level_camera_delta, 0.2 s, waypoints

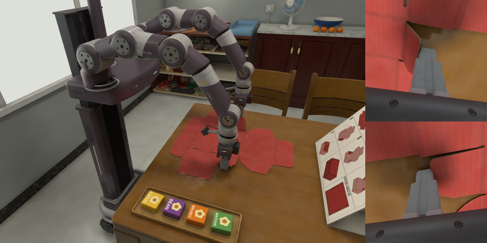R 144 625 672, -1 100 0, 36 1 93, 0. L 257 578 964, 0 100 -1, 36 1 93, 0. Base. Camera 1432, -1 53 85, 100 3 0

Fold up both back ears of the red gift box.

R501501500500500500500 L489502471499500500501 B500500500
